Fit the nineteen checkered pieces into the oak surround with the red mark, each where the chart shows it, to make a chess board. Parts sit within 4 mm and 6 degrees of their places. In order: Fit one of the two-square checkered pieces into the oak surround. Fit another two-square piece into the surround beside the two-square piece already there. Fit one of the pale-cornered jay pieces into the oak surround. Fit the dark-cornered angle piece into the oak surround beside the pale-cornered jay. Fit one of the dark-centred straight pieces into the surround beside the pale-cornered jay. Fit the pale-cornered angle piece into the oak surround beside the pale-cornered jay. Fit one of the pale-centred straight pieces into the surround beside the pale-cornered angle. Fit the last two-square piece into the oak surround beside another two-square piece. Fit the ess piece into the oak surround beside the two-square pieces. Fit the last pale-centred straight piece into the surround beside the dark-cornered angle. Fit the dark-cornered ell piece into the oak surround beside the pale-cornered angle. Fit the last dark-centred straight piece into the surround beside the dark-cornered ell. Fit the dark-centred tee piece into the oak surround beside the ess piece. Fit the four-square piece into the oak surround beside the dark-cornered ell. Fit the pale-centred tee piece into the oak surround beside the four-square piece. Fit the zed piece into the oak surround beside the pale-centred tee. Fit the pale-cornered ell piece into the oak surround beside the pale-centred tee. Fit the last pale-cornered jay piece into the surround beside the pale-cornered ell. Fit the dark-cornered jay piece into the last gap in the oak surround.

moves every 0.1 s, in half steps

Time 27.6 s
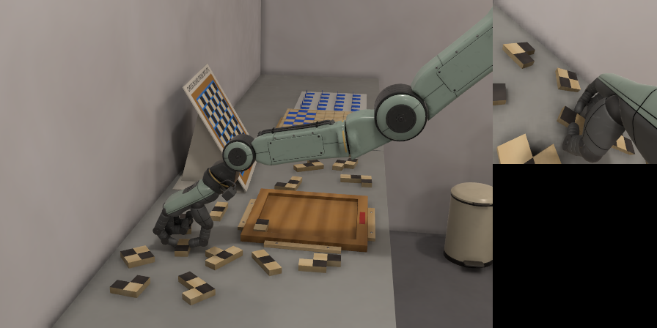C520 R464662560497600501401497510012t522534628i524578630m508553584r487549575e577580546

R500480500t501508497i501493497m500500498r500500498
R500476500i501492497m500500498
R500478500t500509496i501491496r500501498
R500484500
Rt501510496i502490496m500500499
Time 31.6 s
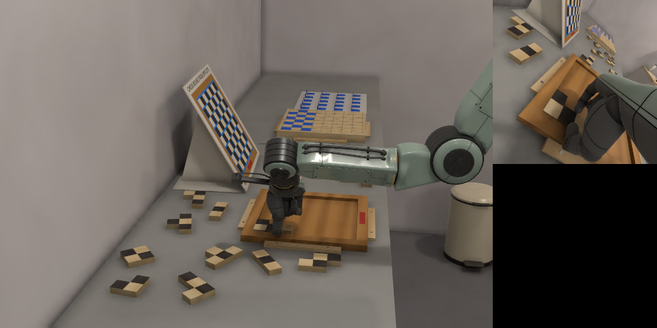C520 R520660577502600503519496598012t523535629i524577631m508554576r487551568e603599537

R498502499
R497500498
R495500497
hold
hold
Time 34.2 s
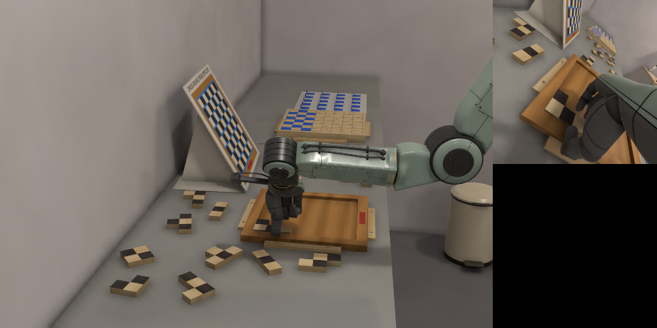C520 R520658576502600503518496598019t523529629i523583630m508552589r487548580e603599537

R504464491500484500500
R506460483500472500500
R513472473500456500500
R517488463500442500500
R519498460500436500500
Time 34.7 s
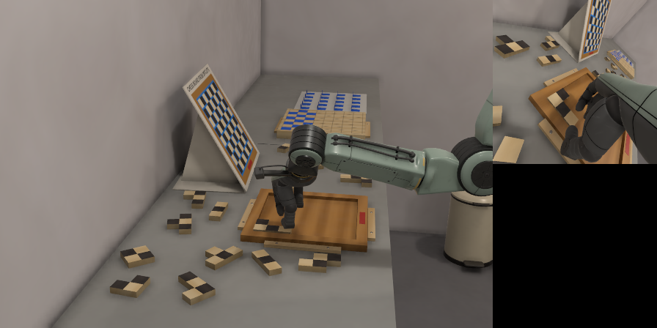C520 R523651569501600504480496598020t523529629i523583630m508552589r487548580e616604535

R518500457499434502500
R518502457499434502500
R517502459499434502500
R517500459499434502500
R517500459499434502500
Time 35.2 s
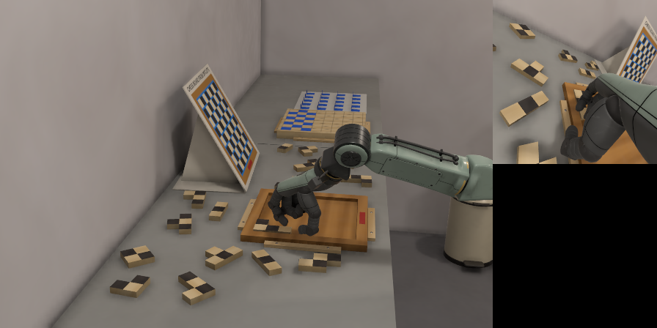C520 R527651558498600503426496567020t523529629i523583630m508552589r487548580e637609534

R517502459499434502500
R516502460499436502500
R516502460497436501500
R516500460497436501500
R516500460497438501500
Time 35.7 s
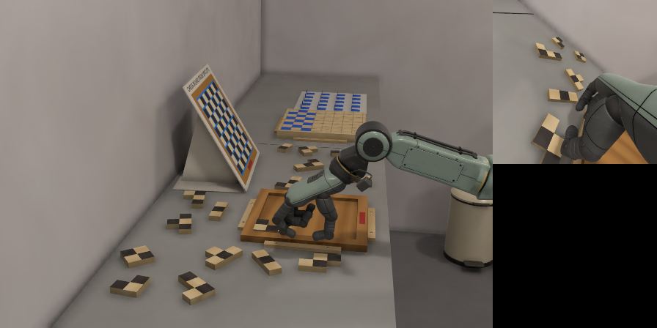C520 R532651547496600501401496511020t523529629i523583630m508552589r487548580e648609533

R516502460497438501500
R515508462498440499500
R515518467498444499500
R509524475497458501500
R506524483497472501500
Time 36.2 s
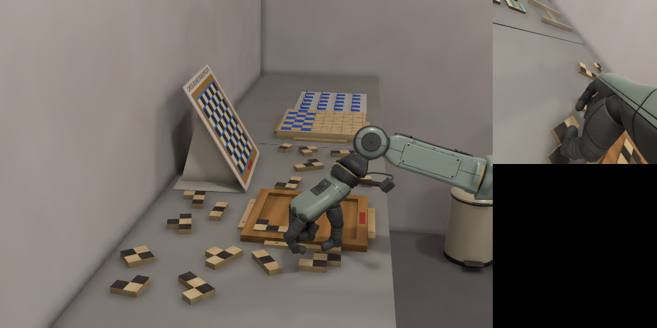C520 R535655538496600499407496463020t523529629i523583630m508552589r487548580e647609533

R504518491498486499500
hold
hold
hold
B500500497
B499500489
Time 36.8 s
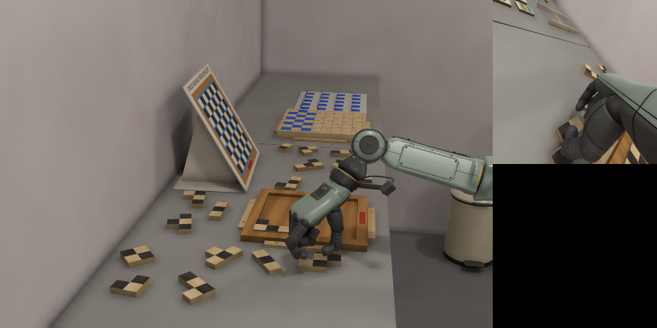C520 R536657537496600499408496460020t523529629i523583630m508552589r487548580e647609533

B498500478
R501498503 B497500468
B497500460
R501500503 B496500453
B495500447
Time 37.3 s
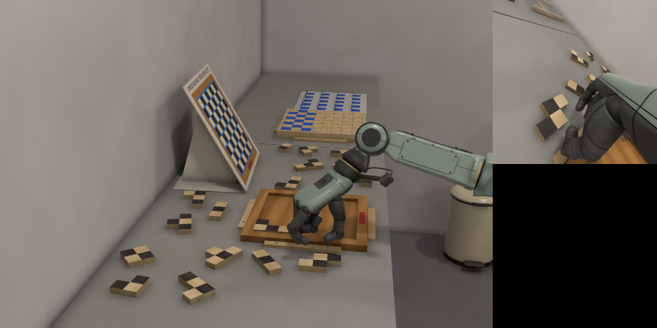C520 R539656555496600499404496472020t523529629i523583630m508552589r487548580e648609536

B495500441
B495500438
B495500437
B495500437
B495500439
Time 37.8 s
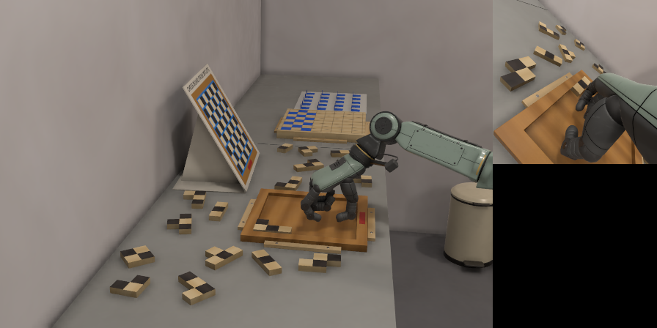C520 R550657584496600500400496495020t523529629i523583630m508552589r487548580e652609541

B495500443
B495500447
B496500454
B497500462
B498500472
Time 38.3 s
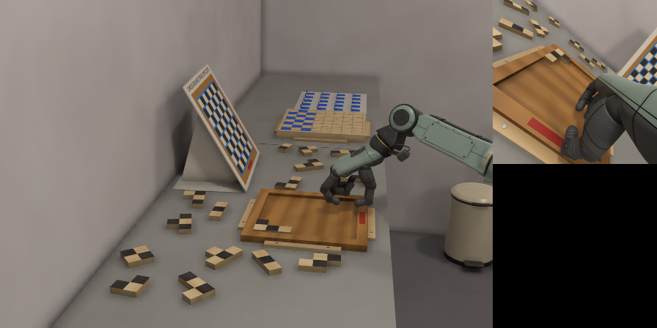C520 R565656605496600501401496514020t523529629i523583630m508552589r487548580e656609543

R498500499 B498500481
B499500491
R499500497 B504500497
B513500496
B524500493
